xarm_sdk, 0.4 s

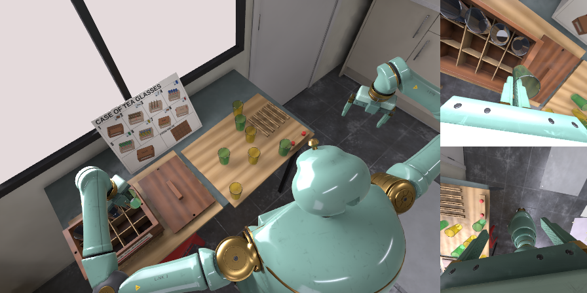R 341 -361 317, 1 1 -100, -74 -67 -1, 110. L 399 527 211, 4 -6 -100, 56 -83 7, 5. Base. Camera -18 280 1066, 50 -15 -85, -35 -93 -5
right.set_servo_cartesian([340.8, -361.0, 316.6, -179.4, -0.1, -47.7])
right.set_gripper_position(850)
left.set_servo_cartesian([399.2, 527.3, 211.1, 175.8, 0.3, 33.8])
left.set_gripper_position(42)
base.move(0.0, 0.0, 0.0)

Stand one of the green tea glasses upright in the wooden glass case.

right.set_servo_cartesian([340.7, -361.1, 316.6, -179.4, -0.2, -47.8])
left.set_servo_cartesian([368.8, 602.3, 205.5, 176.1, 0.1, 33.9])
left.set_gripper_position(0)
